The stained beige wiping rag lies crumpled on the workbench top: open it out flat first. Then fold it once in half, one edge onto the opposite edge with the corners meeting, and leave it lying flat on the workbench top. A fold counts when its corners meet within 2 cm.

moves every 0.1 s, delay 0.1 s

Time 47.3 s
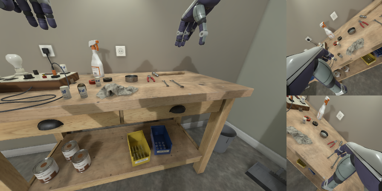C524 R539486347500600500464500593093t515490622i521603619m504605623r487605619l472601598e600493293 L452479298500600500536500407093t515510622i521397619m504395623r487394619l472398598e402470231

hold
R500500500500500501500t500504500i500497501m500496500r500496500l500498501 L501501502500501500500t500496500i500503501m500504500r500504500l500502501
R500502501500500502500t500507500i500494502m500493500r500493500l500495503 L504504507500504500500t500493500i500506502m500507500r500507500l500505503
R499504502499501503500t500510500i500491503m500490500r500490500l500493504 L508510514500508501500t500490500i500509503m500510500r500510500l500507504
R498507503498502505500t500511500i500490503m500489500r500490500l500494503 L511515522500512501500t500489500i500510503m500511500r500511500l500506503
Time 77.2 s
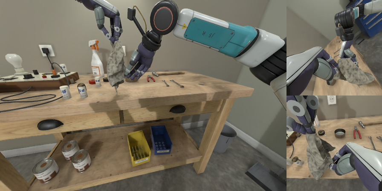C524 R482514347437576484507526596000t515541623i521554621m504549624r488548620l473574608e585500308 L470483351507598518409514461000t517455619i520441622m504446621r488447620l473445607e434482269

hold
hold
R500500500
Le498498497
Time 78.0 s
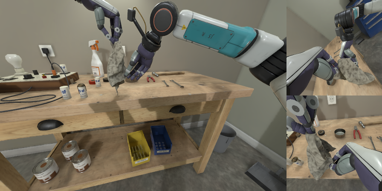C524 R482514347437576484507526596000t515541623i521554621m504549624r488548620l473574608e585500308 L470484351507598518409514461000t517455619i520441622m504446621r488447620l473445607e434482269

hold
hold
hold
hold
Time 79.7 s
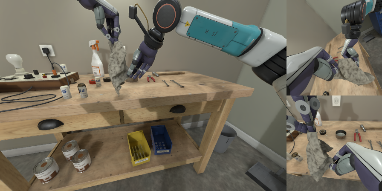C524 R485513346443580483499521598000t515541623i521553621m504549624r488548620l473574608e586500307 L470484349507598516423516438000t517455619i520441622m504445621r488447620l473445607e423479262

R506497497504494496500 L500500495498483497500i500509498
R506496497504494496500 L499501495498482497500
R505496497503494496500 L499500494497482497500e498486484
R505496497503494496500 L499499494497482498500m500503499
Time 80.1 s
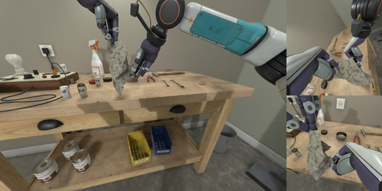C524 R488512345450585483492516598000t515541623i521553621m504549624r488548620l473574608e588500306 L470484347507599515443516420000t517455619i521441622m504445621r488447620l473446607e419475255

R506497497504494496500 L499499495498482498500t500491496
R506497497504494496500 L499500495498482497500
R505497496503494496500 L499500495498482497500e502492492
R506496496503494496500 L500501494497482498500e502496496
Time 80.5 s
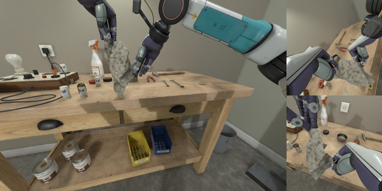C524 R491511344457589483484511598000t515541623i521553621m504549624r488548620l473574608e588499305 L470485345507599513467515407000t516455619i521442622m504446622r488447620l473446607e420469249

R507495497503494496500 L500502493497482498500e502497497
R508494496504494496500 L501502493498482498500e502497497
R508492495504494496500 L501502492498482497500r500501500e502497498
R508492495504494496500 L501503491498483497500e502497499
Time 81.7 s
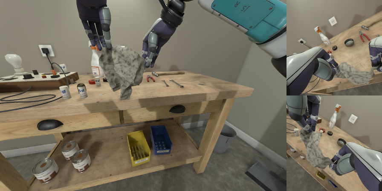C524 R502503340477597489460501592000t515541623i521553621m504548624r488548620l473574608e592497302 L470490335510599509547503412000t516455619i521442622m504446622r488448620l473446607e423467250

R517480488502497498500 L509511480498490499500e499501500
R513484490501498499500 L507508484499494499500e497503503
R507492494 L504505491e496505504
R503497498 L501502497
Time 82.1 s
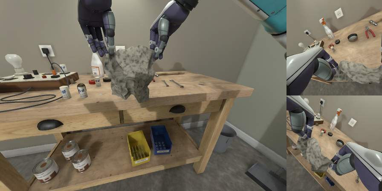C524 R509495335481598491455500589000t515541623i521553621m504548624r488548620l473574608e595495299 L474494327511599509560501420000t516455619i521442622m504446622r488448620l473446607e422468250

hold
hold
hold
hold
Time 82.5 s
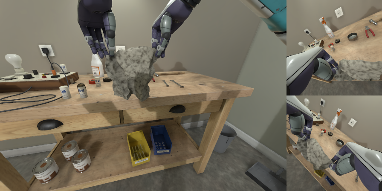C524 R510494334481598490455500589000t515541623i521553621m504548624r488548620l473574608e595495299 L474495327511599509560500420000t516455619i521442622m504446622r488448620l473446607e422469251

hold
hold
L500499499500499500500
hold
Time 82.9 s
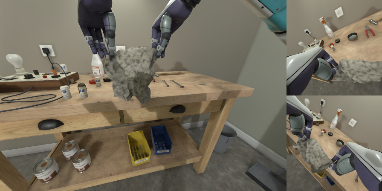C524 R510494334481598490455500589000t515541623i521553621m504548624r488548620l473574608e595495299 L474495327511599509560500420000t516455619i521442622m504446622r488448620l473446607e422469251

R500500500 L501499500500500500500
hold
hold
hold
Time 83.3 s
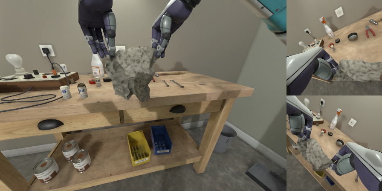C524 R510495334481598490455500589000t515541623i521553621m504548624r488548620l473574608e595495299 L474495327511599509560500420000t516455619i521442622m504446622r488448620l473446607e422469251

R500499499
hold
hold
hold
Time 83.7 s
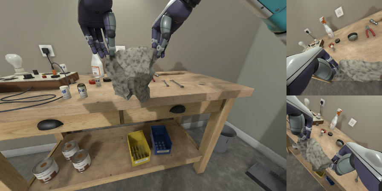C524 R510495334481598490455500589000t515541623i521553621m504548624r488548620l473574608e595495299 L474495327511599508560500420000t516455619i521442622m504446622r488448620l473446607e422469251

hold
hold
hold
hold
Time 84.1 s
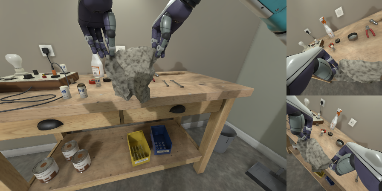C524 R510494334481598490455500589000t515541623i521553621m504548624r488548620l473574608e595495299 L474495327511599509560500420000t516455619i521442622m504446622r488448620l473446607e422469251

hold
hold
hold
R500509499499500500500 L500509499500500501500
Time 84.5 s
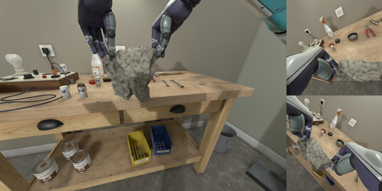C524 R510494334481598490455500589000t515541623i521554621m504548624r488548620l473574608e595495299 L474495327511599509560500420000t516455619i521442622m504446622r488448620l473446607e422469251

R501520498497500500500e507507498 L500520497
R502532498494501500500 L500532496499500501500
R502539498493501500500 L499539497499499502500
R501543501492501500500 L498543499499499502500e494509506
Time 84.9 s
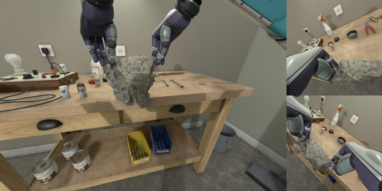C524 R510502334481597486455504589000t515541623i521554621m504548624r488548620l473574608e598498299 L474503326510599508560500420000t516455619i521442622m504446622r488448620l473446607e420471252

R500540504491501500500 L498540502499499502500
R498535513490501500500 L496534512498499503500
R495529524490501501500 L495529523498500503500
R494523532491501501500e487504512 L495523530499500503500
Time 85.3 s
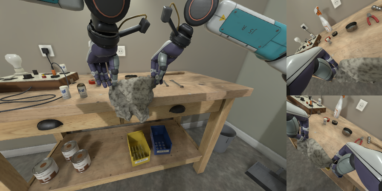C524 R510520336481594473457516589000t515541623i521554621m504548624r488548620l473574608e600506300 L473520328506600506561501421000t516455619i521442622m504446622r488448620l473446607e418475256

R493517534493501500500 L494516533
R493510535496501500500 L493509535500500501500
R492506538 L492506538
R492502539 L491502539e515511515
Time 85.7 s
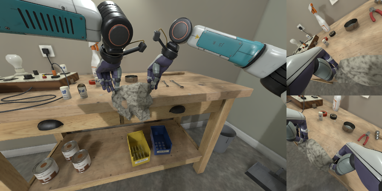C524 R507528350480591463458526587000t515541623i521554621m504548624r488548620l473574608e593508306 L470528342503600505561502421000t516455619i521442622m504446622r488448620l473446607e422482264

R492501538 L491501538e517511515
R491501539 L492501539e519513516
R491500541 L491501541e523515518
R491499542 L491500542e526520519
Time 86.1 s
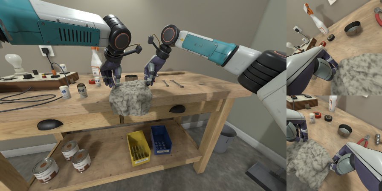C524 R503529367480591463458526587000t515541623i521554621m504548624r488548620l473574608e581507312 L466529359503600504561501421000t516455619i521442622m504446622r488448620l473446607e429487271

R491498541 L492500542e532526522
R492500536 L493503536e531528519
R494501526 L494506526e527524515
R497505514 L497510513
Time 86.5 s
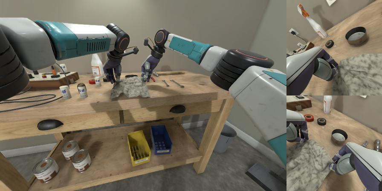C524 R499529385480591463458526587000t515541623i521554621m504548624r488548620l473574608e563506317 L462530377503600504561501421000t516455619i521442622m504446622r488448620l473446607e443498280

R500508505 L502513503
R501506500e504502501 L504509497e492507501
R501503499e503500500 L505507495e491507502
R500502500 L503506495
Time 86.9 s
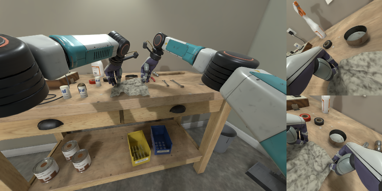C524 R498532389480591463458526587000t515541623i521554621m504548624r488548620l473574608e559507318 L462535380503600505561502421000t516455619i521442622m504446622r488448620l473446607e444503282

R500501500 L502503496
R500500499 L501500497
R499499499 L500500498
hold
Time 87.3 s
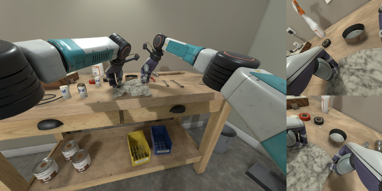C524 R498533389480591463458526587000t515541623i521554621m504548624r488548620l473574608e559507318 L463536378503600505561502421000t516455619i521442622m504446622r488448620l473446607e442503282

hold
hold
hold
hold
L501499499
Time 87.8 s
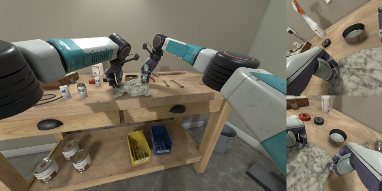C524 R498533389480591463458526587000t515541623i521554621m504548624r488548620l473574608e559507318 L463537378503600505561502421000t516455619i521442622m504446622r488448620l473446607e441503282

hold
hold
R501499499 L500499499
hold
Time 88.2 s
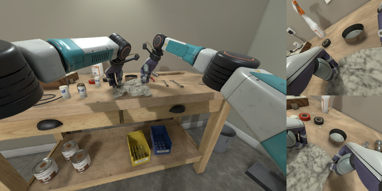C524 R498532389480591463458526587000t515541623i521554621m504548624r488548620l473574608e559507318 L463536378503600505561502421000t516455619i521442622m504446622r488448620l473446607e441503282

R499500500
L499499499
R499499500 L499499500t501492497m500502499r500499500
R500500501501501500500 L499499501499500500500t500503500i500499500m500494501r499491501l498492501
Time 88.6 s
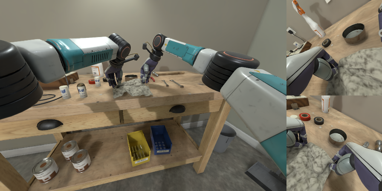C524 R498533389480591463458526587000t515541623i521554621m504548624r488548620l473574608e559507318 L463536378503600505561502421000t516455619i521442622m504446622r488448620l473446607e441503282

R500500502502503501500 L498500502t499519503i500487501m500485501r499480501l499482501
R500500502503504501500 L498500503499500500500t499527503i500480501m500481501r500477500l500481500
R501499503503504501500 L499500503499500500500t499524502m500483500r501485499l501483499
R500499503503503501500 L499500503499500500500m500484500r501491499l501489499
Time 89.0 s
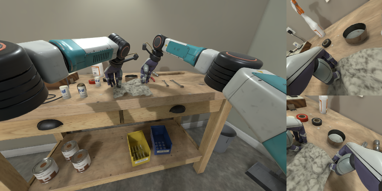C524 R497533390477592467461523589000t515541623i521554621m504548624r488548620l473574608e561507318 L462536379503600503561501421030t515474622i521428624m504431623r487428620l472428608e443504282

R500500503502503501500 L498501503499500500500t500506500m501487500
R500500503502503501500 L497501504499500499500m501490500r500497500
R500500503503504501500i500493497m500495497 L496500504499500499500
R499500503503503501500t501507496i500499499m500503499r499506500l500499500 L497500504499500500500
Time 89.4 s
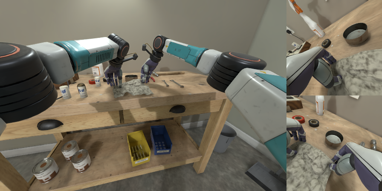C524 R497533392474592472466519592000t515541623i521554621m504548624r488548620l473574608e563508318 L461537381504600502561499421047t515483622i521422623m505419622r488422620l472420607e447505283

R499499502502503501500t500494499i500508502m500511501r500512501l500497500 L497501503m499497501
R500499502502503501500t500487500i499512502m499518500r499518500l500496500 L497501503m499496501
R500499502502502501500t499484501i500512502m500516500r500512500 L497500503t500494499i500503500m499499501r500503500l500503500
R500499502502502501500t499490501i500507501m500509499r501507499l500498500 L497501503t501487498i500506500m499502501
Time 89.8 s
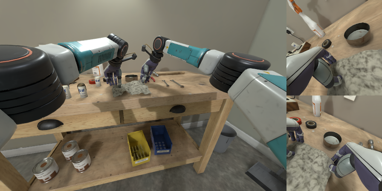C524 R497533393472593476469515594014t515534622i521563623m504562624r487562620l472571608e565508318 L460536382504600501561499421049t515483622i521422623m504417622r488422620l472420607e450506284

R499500503501502500500i500502500r501504499 L496501504t501482497i500509500m500505500
R500500502501502500500 L498501504t501487497i500507499r500502500l500502501
R500498502502502501500 L499500504t499508502i500497500m500503501r500501500l500499500
R502495501t500501500 L500495502500502499500t499516503i500492500m500500501r500497500l500497500
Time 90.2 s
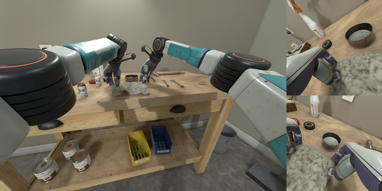C524 R497533394471593479472513595025t515527622i521567623m504567623r488567619l472570608e565508318 L459536384504600501561499421025t516467619i521430623m504423622r488425620l472423607e455507284

R500491499501500499500 L500489499501505499500m500499501
R499486495502499498500 L498481496502508499500
R500483490504499497500t500499500i500502500m500501500r500501500l500501500 L499477491502511498500t500497500i500503500m500503500r500504500l500503500
R504485484505499497500t500495500i500505500m500505500r500505500l500505500 L502479485502513497500i500501500m500501499l500505501
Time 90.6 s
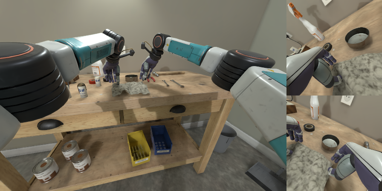C524 R497529393472594482472510595024t515528622i521567623m504567623r488568619l472570608e566506317 L459531383505600502554499416045t515482622i521422623m504422623r488422620l472421607e452505283

R505488478505498496500t500494500i500505500r500505500 L503484479502515497500t501490498i500504500m500502499
R507489472506498495500 L503488473502516497500t500498500i500502500m500503500e447493483
R509489468507498495500 L504488469503517496500t500499500i500501500m500501500e449493481
R509490467506498496500 L504488469503516496500t500494499i500503500m500502500
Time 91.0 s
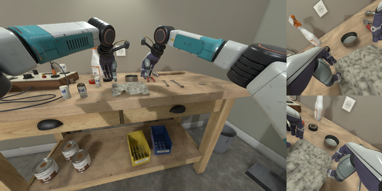C524 R500524384478597490471503596035t515523622i521572623m504572623r488573619l472574608e575503313 L460525374510599504533500406035t516476621i521426623m504426623r488426620l472425608e431501278

R508492470505498496500 L504490472502515497500t500501500i500501500m500501500
R506494478504498497500 L503494480501512498500t500496499i500502500
R504495486503499498500 L502495486500508498500t499505501i500500501
R502498493 L501497493i500500501
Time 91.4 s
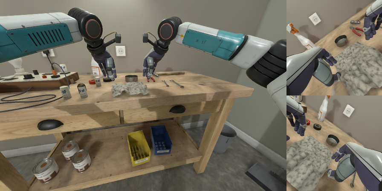C524 R503521373483599497468497595035t515522622i521572623m504572623r488573619l472575608e585502309 L462521363514599505514503401031t515474621i521428623m504427623r488426620l472426608e415500271

Li500499500
L500500500500500500500
Li500498499
Li500500499
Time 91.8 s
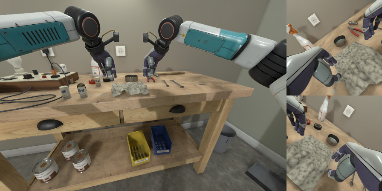C524 R504521372484599498468497595035t515522622i521572623m504572623r488573619l472575608e586502308 L462521362515599505512503401036t515478622i521427623m504427623r488426620l472426608e414501270

L500499500i500501500
L498500500
L498499501
hold
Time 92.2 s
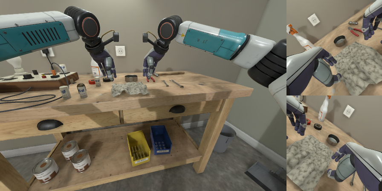C524 R503521372484599498468497595035t515522622i521572623m504572623r488573619l472575608e585502308 L461521362515599505512503401036t515478622i521427623m504427623r488426620l472426608e414501270

hold
hold
R498502504498504498500 L502502496502500501500
R493505511496508495500 L504505492504500501500
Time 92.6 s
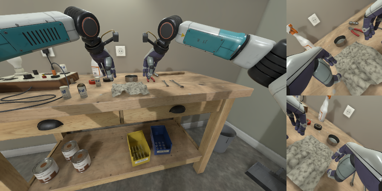C524 R503521372484599497468498595035t515522622i521572623m504572623r488573619l472575608e585502308 L461521363515599505513503401036t515478622i521428623m504427623r488426620l472426608e414501270

R487508516495511493500 L504508489505500502500
R485509519494513492500 L505510488506500502500
R486510521494514492500e455489510 L506510487506500502500
R485511521494514492500 L506510487506500502500
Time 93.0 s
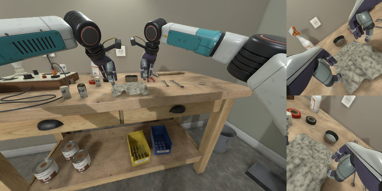C524 R498525379494599490486509599035t515522622i521572623m504572623r488573619l472575608e572498312 L463525358512598513512512401036t515478622i521428623m504427623r488426620l472426608e409502267

R486510520495513492500 L505511488506500503500
R487512517495512493500 L505512490505500503500
R492514510497508496500 L503514493503500501500e495502497
R497516504 L502516497
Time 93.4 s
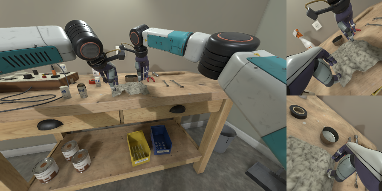C524 R492530387502598482506518598035t515522622i521572623m504572623r488573619l472575608e551497315 L466530354508597521512520403036t515478622i521428623m504427623r488426620l472426608e404504265

R501514501 L501514499
R501512500 L500512499500500500500
R501506501 L498506498
R503501504 L497502496
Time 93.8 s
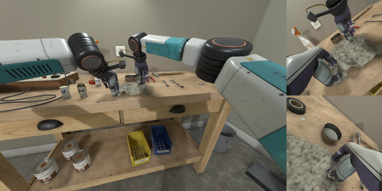C524 R492536388502598483507517598035t515522622i521572623m504572623r488573619l472575608e550499317 L465536354508597522512521403035t515477622i521428623m504427623r488426620l472426608e403506264

R505501507 L496502496
R505501507 L495502494
R505501507i500502500m500502500 L495501495
R504500506 L496500496t499504501
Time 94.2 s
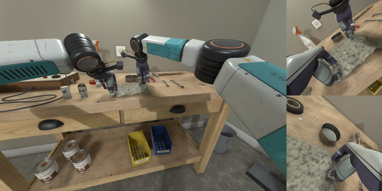C524 R494536391502598483507517598034t515522622i521571623m504571623r488573619l472575608e550500317 L464536352508597522512521403033t516475621i521428623m504427623r488426620l472426608e401507263

R503496504i500503500 L498496498t498505501
R502490501 L500490500
R502481497501499500500 L500482502
R502476493502497502500 L499477504499500500500t500499500
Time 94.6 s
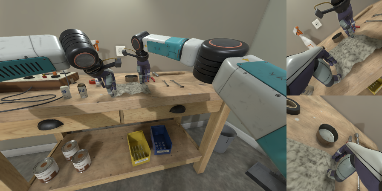C524 R495534392502598482507517598036t515522622i521573623m504573623r488573619l472575608e548500317 L463533351508597522512521403037t514479622i521428623m504427623r488426620l472426608e400506262

R503479487503492504500i500499500 L497479508496500499500
R506484482505488506500 L496484514495500498500
R509488478506487508500 L495488518494500497500e514494509
R509489475506486509500 L495490520493500497500e517495511
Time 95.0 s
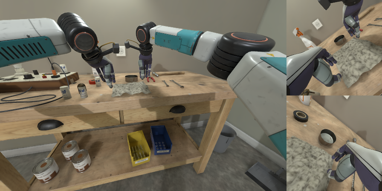C524 R497526386497599489493511599036t515522622i521573623m504573623r488573619l472575608e558497315 L462526356511598516512515402036t515478622i521428623m504427623r488426620l472426608e404503264

R509490475506485509500 L495490520494500498500e519497513
R508492478506486508500 L495492518494500498500e518499512
R507494483505490506500 L496493514496500498500e516497508
R504494488503493504500 L498495508498500499500
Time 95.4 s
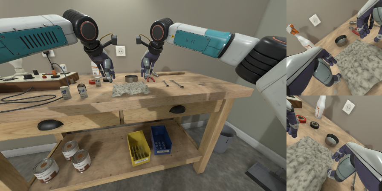C524 R500522377486599497472499596036t515522622i521573623m504573623r488573619l472575608e578500311 L459522364515599506512504401036t515478622i521428623m504427623r488426620l472426608e412502269

R502498495 L498498504499500499500
hold
R500499499 L500499499
hold
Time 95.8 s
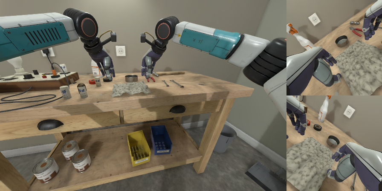C524 R501521374484599498468497595036t515522622i521573623m504573623r488573619l472575608e583501309 L459521365516599504512503401036t515478622i521428623m504427623r488426620l472426608e415501271

hold
hold
L501499499
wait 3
R500507491500499499500 L506507492500501502500
R499515482501499498500 L512515485500502503500
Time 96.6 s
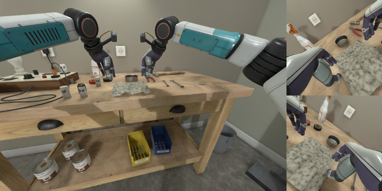C524 R501521374484599497468497595036t515522622i521573623m504573623r488573619l472575608e582501309 L459521365516599505512503401036t515478622i521428623m504427623r488426620l472426608e415501271

R499520476501499497500m500499500 L515521481500503503500
R499522475501499497500 L516522479499503503500
R499524483500499497500e508504497 L511523486499502502500
R499521492 L504521494
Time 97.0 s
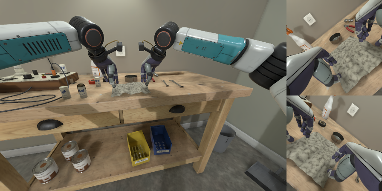C524 R501529366488599499466497594036t515522622i521573623m504572623r488573619l472575608e587503308 L465529358511599504508503400036t515478622i521428623m504427623r488426620l472426608e411503269

R498515497 L500516498
R499512499 L500512499
R502507500 L500506499
R504502500 L498503499
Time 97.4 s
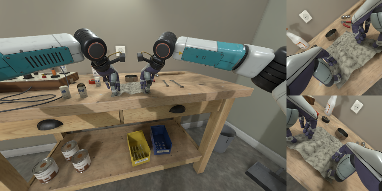C524 R500537363489599498466498594036t515522622i521573623m504572623r488573619l472575608e589505308 L466536356511599504508503400036t514478622i521428623m504427623r488426620l472426608e409506269

R505502501
R505502501t499500500m500501500 L497503500
R504502501 L496502500t499501500
R503502501 L496502500
